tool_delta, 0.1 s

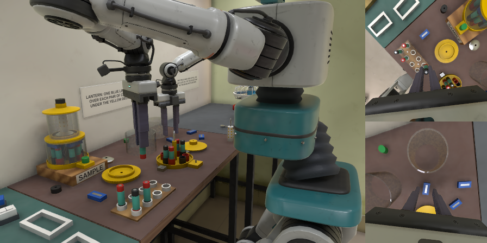R -58 324 1092, 0 100 1, 81 0 59, 42. L -115 230 689, 0 100 0, -50 0 87, 16. Base. Camera 367, -1 25 97, 100 2 0

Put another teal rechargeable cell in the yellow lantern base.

R500500500 L463539491500500485497 B500500500
